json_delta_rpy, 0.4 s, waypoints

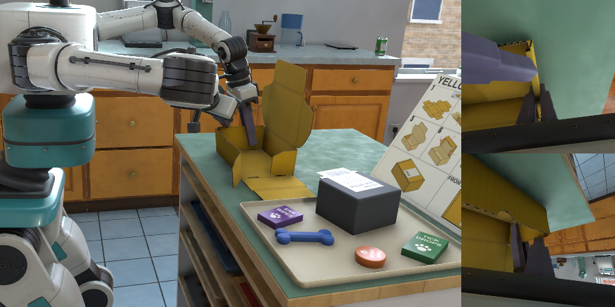R 473 52 88, 45 71 -54, -78 61 16, 0. L 552 68 31, 27 2 -96, -9 100 0, 9. Base. Camera 187 -1207 433, 22 92 -32, 97 -22 6

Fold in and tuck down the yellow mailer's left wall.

{"right": {"position": {"x": 2.6, "y": -5.8, "z": -35.1}, "rotation": {"roll": -1.7, "pitch": 1.6, "yaw": -0.8}}, "left": {"position": {"x": 0.0, "y": -0.7, "z": -7.6}, "rotation": {"roll": -0.2, "pitch": 0.6, "yaw": -0.5}, "grip": 0.05}}
